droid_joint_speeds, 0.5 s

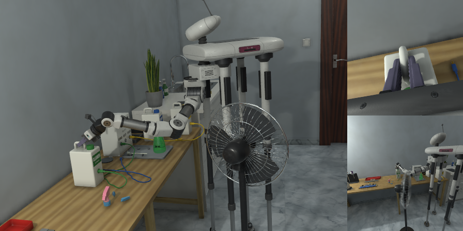R joints -54 69 59 73 -83 -62 28, 961 152 229, 67 -44 -59, -55 -84 0, 14. Torso joints 669. Base. Camera 946 1981 786, -26 -93 -25, -95 29 -9

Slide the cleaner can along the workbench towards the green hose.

[0.00, -0.03, 0.01, -0.01, 0.01, 0.01, 0.02, 1.00, -0.002, 0.000, 0.000, 0.000]
